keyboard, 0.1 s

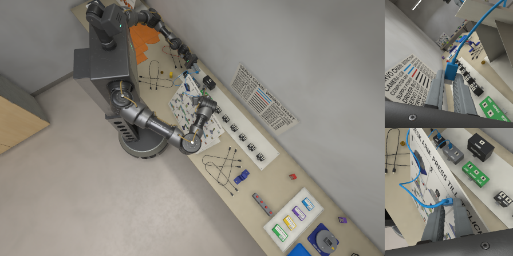R 118 1190 621, -9 81 58, 99 0 15, 15. L 117 1245 871, 51 0 -86, -45 85 -27, 15. Base. Camera 2284, 6 94 32, 100 -6 0

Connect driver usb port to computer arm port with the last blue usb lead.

R> x15 L> x15 B 1 0 0.4
